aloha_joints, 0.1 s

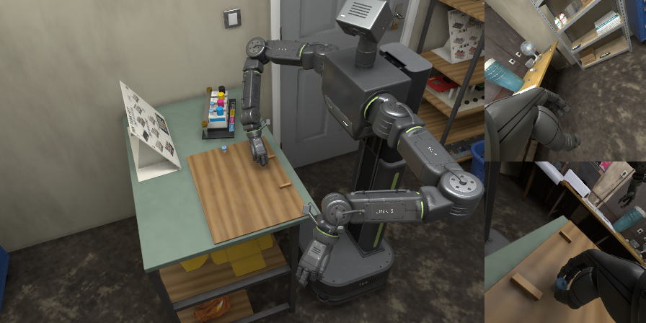R joints 84 57 -124 114 103 -26 -53, 370 -153 35, 0 0 -100, 0 100 0, 14, tips 12 25 104, 21 52 105, 6 52 105, -8 34 53, -18 33 47. L joints 98 90 -100 111 57 -68 62, 472 488 230, 0 0 -100, -82 -57 0, 39, tips 13 -13 105, 20 -65 106, 6 -65 105, -9 -34 56, -18 -33 50. Torso joints 759. Base. Camera 733 930 1127, -18 -70 -69, -95 31 -7
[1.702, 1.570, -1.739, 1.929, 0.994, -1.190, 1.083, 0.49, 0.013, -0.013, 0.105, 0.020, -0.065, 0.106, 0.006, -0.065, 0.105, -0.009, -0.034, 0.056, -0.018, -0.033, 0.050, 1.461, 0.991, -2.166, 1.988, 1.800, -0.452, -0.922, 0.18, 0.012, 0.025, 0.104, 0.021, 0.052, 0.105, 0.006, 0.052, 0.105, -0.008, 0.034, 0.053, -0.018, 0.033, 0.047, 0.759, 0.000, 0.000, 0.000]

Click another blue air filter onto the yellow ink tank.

[1.702, 1.570, -1.739, 1.930, 0.993, -1.190, 1.084, 0.49, 0.013, -0.013, 0.105, 0.020, -0.065, 0.106, 0.006, -0.066, 0.105, -0.009, -0.033, 0.056, -0.018, -0.033, 0.049, 1.483, 1.008, -2.160, 2.005, 1.806, -0.475, -0.918, 0.00, 0.014, 0.044, 0.097, 0.018, 0.040, 0.101, 0.004, 0.042, 0.101, -0.008, 0.034, 0.051, -0.017, 0.033, 0.047, 0.759, 0.000, 0.000, 0.000]
